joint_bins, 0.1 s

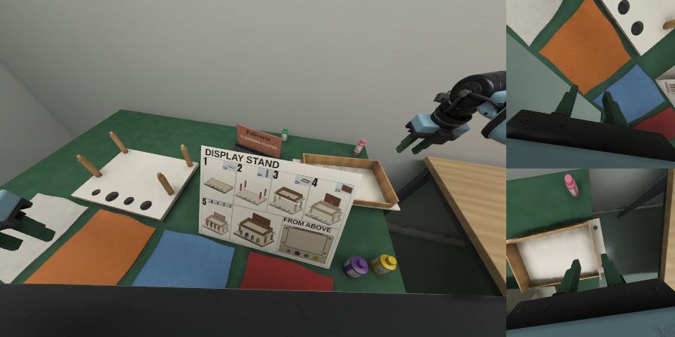R joints 114 60 -93 72 -92 81 -161, 585 -492 1010, 19 -2 -98, -11 -99 0, 38. L joints 132 104 -100 134 94 -101 50, 274 454 1025, 0 0 -100, 33 -94 0, 46. Torso joints 457. Base. Camera 161 2 1372, 67 1 -74, 2 -100 0

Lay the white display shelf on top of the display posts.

123 127 127 126 127 122 127 89 128 128 128 128 128 128 128 106 128 128 128 128
